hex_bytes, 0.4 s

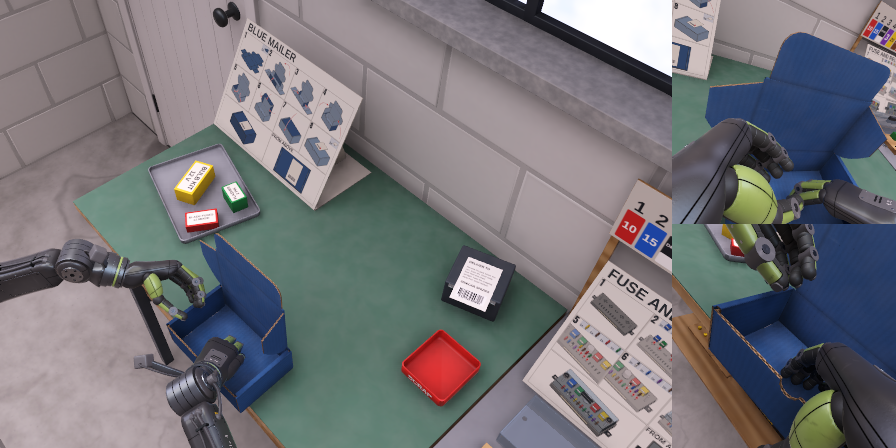R -247 1144 570, -19 97 14, 37 -6 93, 75, tips 15 2 125, 21 92 126, 4 92 125, -13 93 121, -28 94 108. L -279 1032 644, 62 52 -59, -69 -1 -73, 25, tips 15 -27 124, 21 -67 125, 4 -67 125, -12 -67 121, -28 -69 109. Base. Camera 2012, 0 77 64, 100 0 0

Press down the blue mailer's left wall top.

8027FC7FE80080080037980080080080080080080080080080C7F280E8008008006878039067C584B83DBE7800800800800800800800800800800800800800800800800800800
